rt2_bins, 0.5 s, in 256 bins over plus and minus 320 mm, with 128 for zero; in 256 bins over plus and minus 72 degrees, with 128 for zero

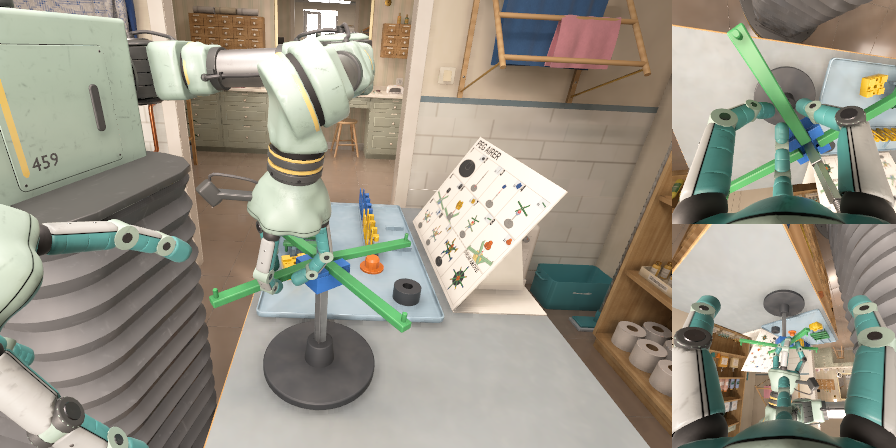R 349 -233 268, 18 55 -81, -70 65 29, 142, tips 0 -82 147, 71 41 146, -71 41 146. L 399 -10 199, -15 13 -98, -76 62 20, 26, tips 0 24 146, 15 -12 144, -15 -12 144. Base. Camera 552 -400 471, -19 88 -43, 97 24 5

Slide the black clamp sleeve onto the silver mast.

0 128 128 128 128 128 128 0 128 128 128 128 128 128 128 128 128 127 127 128 128 128 128 187 128 128 128 129 128 128 127 128 128 128 128 128
